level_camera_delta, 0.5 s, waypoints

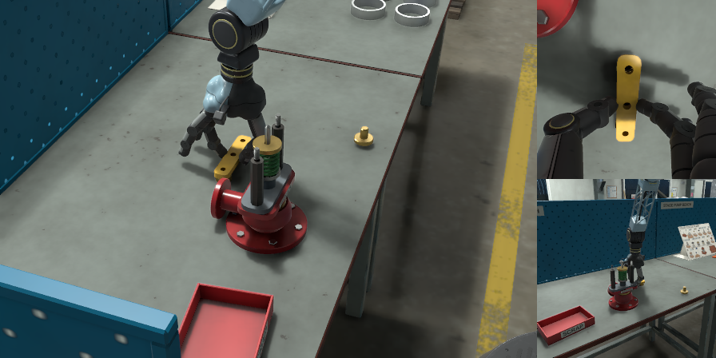R -60 847 1197, -5 100 2, -94 -5 34, 24, tips 0 -24 175, 30 94 177, 0 23 177, -30 95 176. Camera 881, 1 61 79, 100 -1 0

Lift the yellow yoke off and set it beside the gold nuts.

R500500500500500500513t500493500i500500500m500506500r500500500
